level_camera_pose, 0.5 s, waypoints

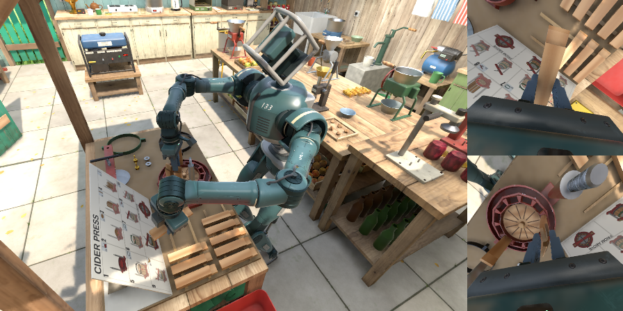R -199 656 715, 4 100 -3, -8 -3 -100, 19. L -172 634 424, -22 95 20, 67 30 -67, 29. Base. Camera 846, 3 64 77, 100 -5 0
R450664429504600497492497400019 L457659356478595520567530433029 B500500500

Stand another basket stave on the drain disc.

R444638423493592462501462408027 L446653384485578561589537474020
